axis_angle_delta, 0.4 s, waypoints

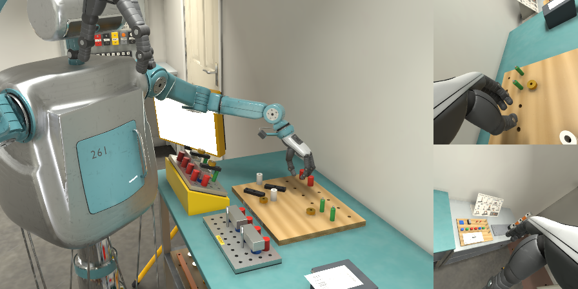R 452 -281 661, 0 0 -100, 100 0 0, 96, tips 15 -12 123, 21 106 124, 4 106 125. L 383 579 118, 1 -1 -100, -100 1 -1, 18, tips 16 -33 123, 23 -66 124, 6 -66 124. Base. Camera 896 -704 767, -51 78 -37, 84 54 -2

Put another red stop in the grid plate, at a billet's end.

right position: 0.0 0.0 0.0
left position: 0.0 11.6 -2.3; rotation: 0.05 0.03 1.00 13.3; gripper: 3.1; thumb: -0.1 1.0 0.2; index: 0.0 -0.3 0.1; middle: 0.0 -0.4 0.2
base: 0.0 0.0 0.0
